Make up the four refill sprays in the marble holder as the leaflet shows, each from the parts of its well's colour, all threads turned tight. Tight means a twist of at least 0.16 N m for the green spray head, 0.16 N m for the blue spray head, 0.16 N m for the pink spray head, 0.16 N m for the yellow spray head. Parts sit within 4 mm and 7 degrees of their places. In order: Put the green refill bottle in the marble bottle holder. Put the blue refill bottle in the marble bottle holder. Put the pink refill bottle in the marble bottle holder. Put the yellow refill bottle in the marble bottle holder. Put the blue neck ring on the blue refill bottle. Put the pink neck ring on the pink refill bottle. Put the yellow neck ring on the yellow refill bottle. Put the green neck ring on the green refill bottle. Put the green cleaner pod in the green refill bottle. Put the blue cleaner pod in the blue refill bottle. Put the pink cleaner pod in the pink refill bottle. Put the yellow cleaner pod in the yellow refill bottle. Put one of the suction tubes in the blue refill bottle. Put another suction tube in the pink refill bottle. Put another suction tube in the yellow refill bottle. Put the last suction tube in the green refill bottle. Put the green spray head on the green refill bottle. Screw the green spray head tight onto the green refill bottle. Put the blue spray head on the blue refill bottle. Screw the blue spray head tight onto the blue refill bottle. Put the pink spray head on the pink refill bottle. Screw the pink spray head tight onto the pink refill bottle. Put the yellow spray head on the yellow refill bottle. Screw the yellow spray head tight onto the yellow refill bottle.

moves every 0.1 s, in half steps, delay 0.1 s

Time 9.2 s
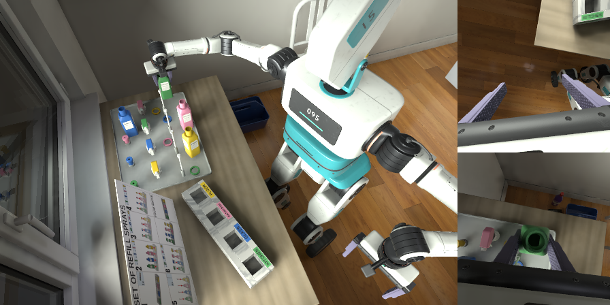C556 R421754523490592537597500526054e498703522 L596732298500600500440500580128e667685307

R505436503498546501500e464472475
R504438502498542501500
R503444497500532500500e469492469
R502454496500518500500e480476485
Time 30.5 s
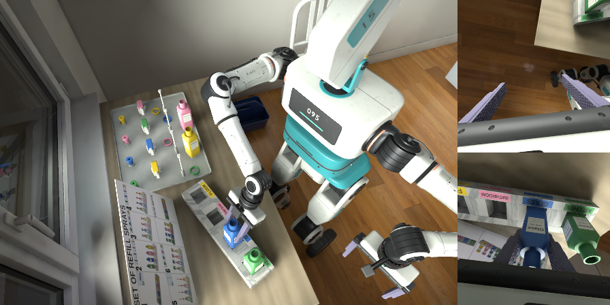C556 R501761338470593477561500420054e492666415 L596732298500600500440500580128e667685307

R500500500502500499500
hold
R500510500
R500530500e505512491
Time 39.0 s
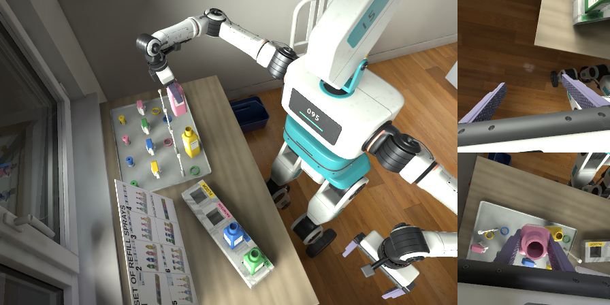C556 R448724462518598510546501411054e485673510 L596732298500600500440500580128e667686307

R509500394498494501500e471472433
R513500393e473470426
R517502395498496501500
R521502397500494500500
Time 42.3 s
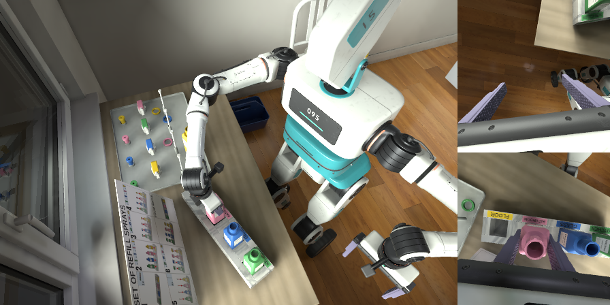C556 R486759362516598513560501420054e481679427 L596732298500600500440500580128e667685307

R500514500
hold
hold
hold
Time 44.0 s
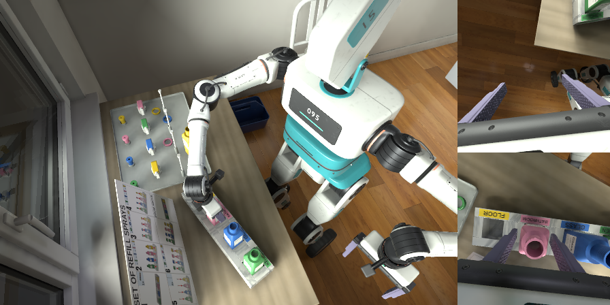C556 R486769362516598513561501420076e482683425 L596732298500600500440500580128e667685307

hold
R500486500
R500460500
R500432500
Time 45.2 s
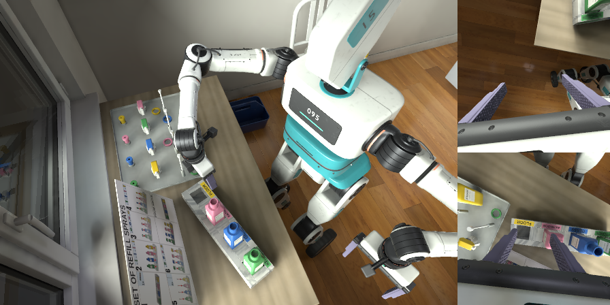C556 R479740383512599509560500420076e475666449 L596732298500600500440500580128e667685307

R465502599497500505500
R464502597498500504500e502500602
R464500597498500504500
R464500597497500505500
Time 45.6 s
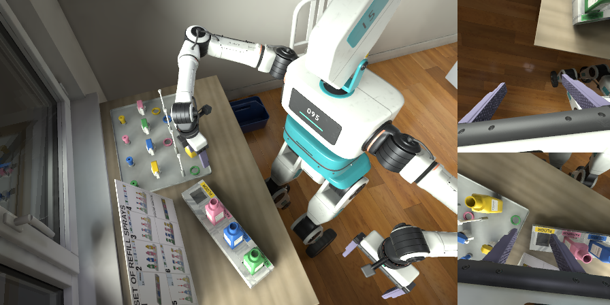C556 R470740407507600505560500420076e474667478 L596732298500600500440500580128e667686307

R465500599497498505500
R465500599497498505500
R464500597497500505500
R465504596498500504500
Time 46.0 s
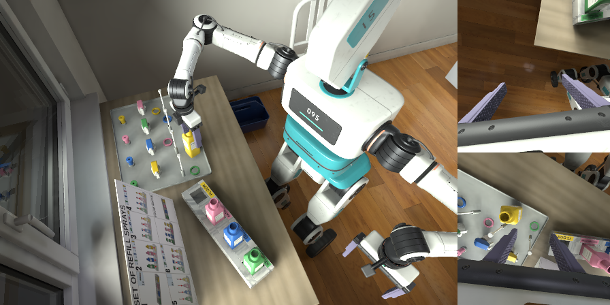C556 R462740429503600501561500421076e480673501 L596732298500600500440500580128e667686307

R466508591498500504500
R475518567498500504500
R488530533
R496530508
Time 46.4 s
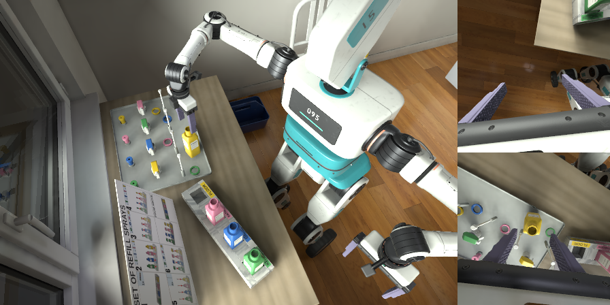C556 R458743444500600499561499421076e487678512 L596732298500600500440500580128e667686307

R499516498
hold
hold
hold
hold
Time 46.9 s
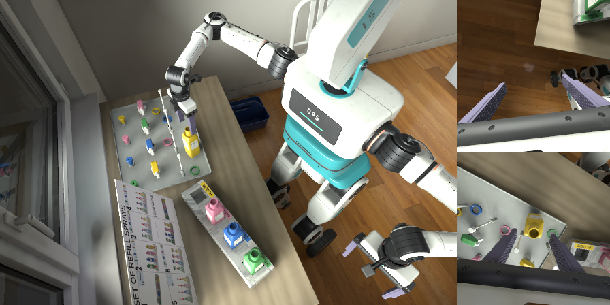C556 R457746444500600500561500421076e487679513 L596732298500600500440500580128e667686307

hold
R503500500
hold
R500500500
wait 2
R500526500
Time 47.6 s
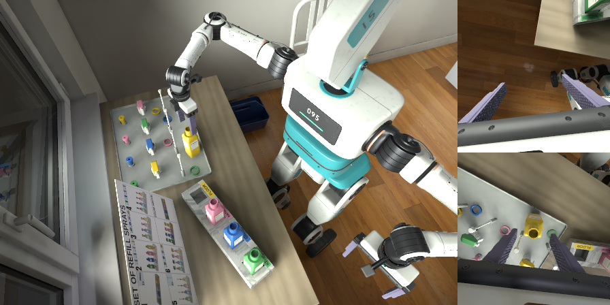C556 R458746444500600500561500421076e487679513 L596732298500600500440500580128e667686307

R500554500e500500500
R498572501e496504495
R500574500
R501572502
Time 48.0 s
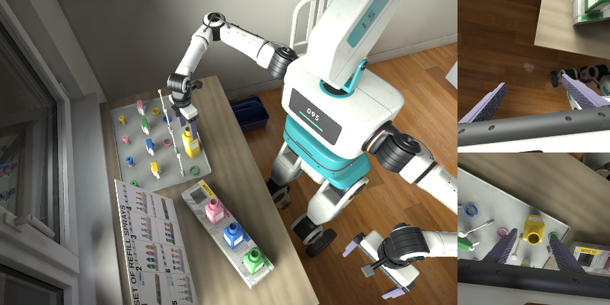C556 R457756444500600500561500421076e487679512 L596732298500600500440500580128e667686307

R498562501
R500544500
R500526500
R500512500
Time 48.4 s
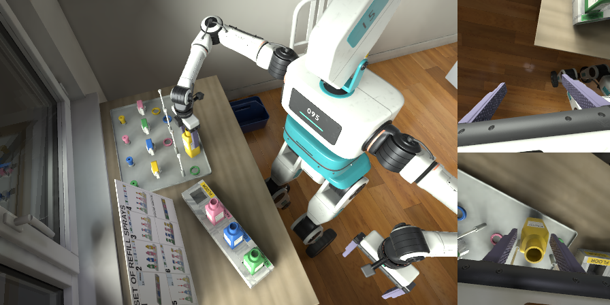C556 R458769444500600500561500421076e485682511 L596732298500600500440500580128e667685307

hold
hold
R500500500
R500500500500498500460
R500500500500498500460
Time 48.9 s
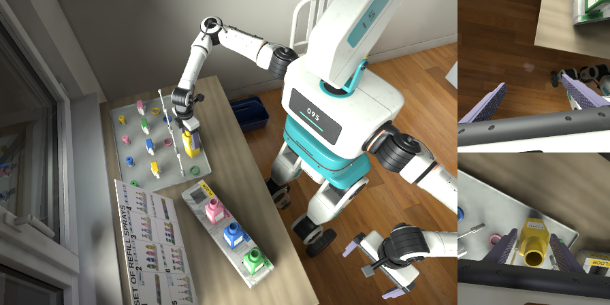C556 R458771444500600500561500421076e485682511 L596732298500600500440500580128e667685307

R500500500500500500460
hold
hold
R500500500500500500460
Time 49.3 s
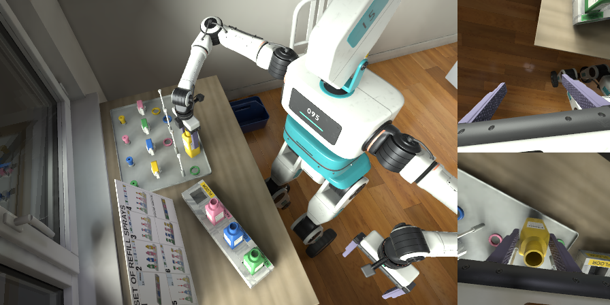C556 R458771444500600500562500421057e485682511 L596732298500600500440500580128e667685307

R500496500500500500490
R500474500500500500490
R500446500500500500490
R500418500
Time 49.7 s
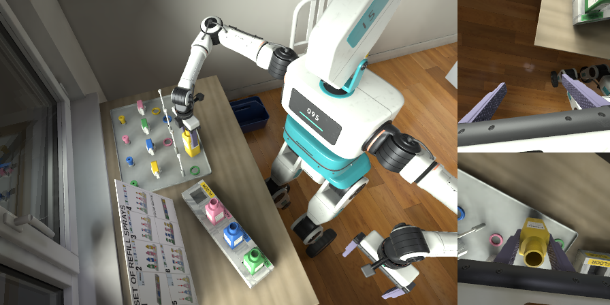C556 R457767444500600500562500421054e486682512 L596732298500600500440500580128e667685307

R500402500
R502396499
R502396493e499474496
R505402478e490466482
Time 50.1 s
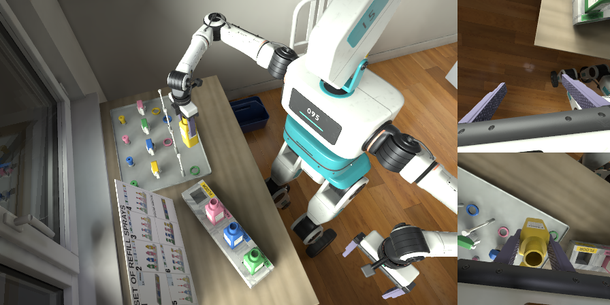C556 R457749444500600500561500421054e487679513 L596732298500600500440500580128e667685307

R508410460e481460464
R512434433
R517458411
R519480401
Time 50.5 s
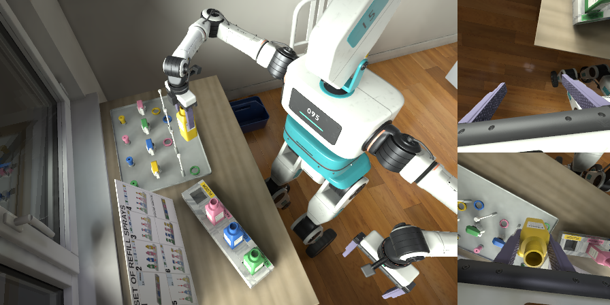C556 R459729435500600500561500421054e483671505 L596732298500600500440500580128e667685307

R520492398498502501500
R520498398e479470411
R520498395
R520500395
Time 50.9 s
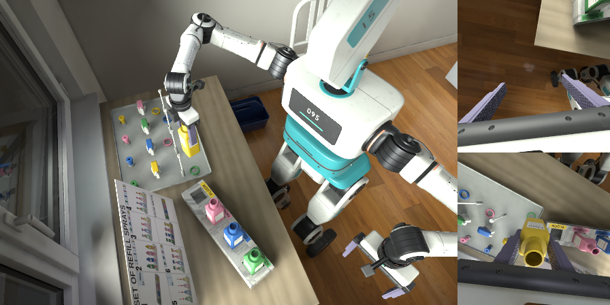C556 R463727413500600501561501421054e477664486 L596732298500600500440500580128e667686307

R519508401
R517526411
R514548426
R509568451
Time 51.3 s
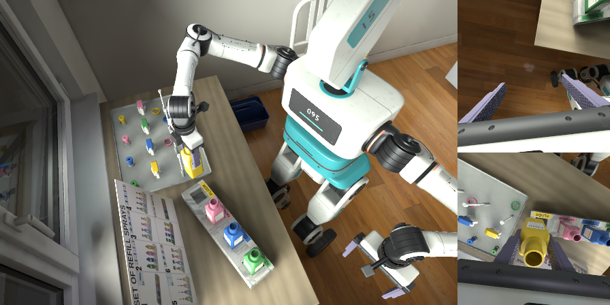C556 R467729391500600501561501421054e474662465 L596732298500600500440500580128e667686307

R502582475
R500586490e493532488
R499582498e494530492
R500564500e495528497
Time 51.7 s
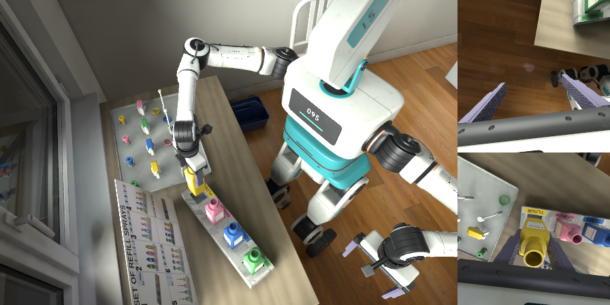C556 R469746383500600500561500421054e473668457 L596732298500600500440500580128e667686307

R501546502e497516497
R498522501e499508498
hold
R500500500
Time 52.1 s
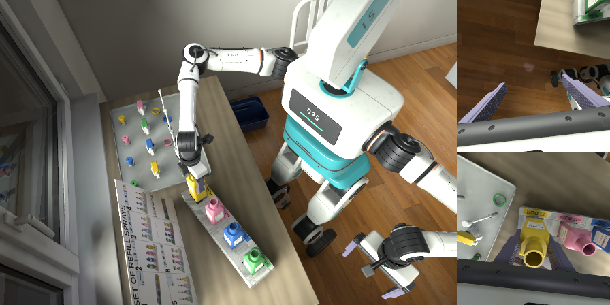C556 R469757383500600500561500421054e472672457 L596732298500600500440500580128e667686307

hold
hold
R501504502502500499500
R501510502
R500512500
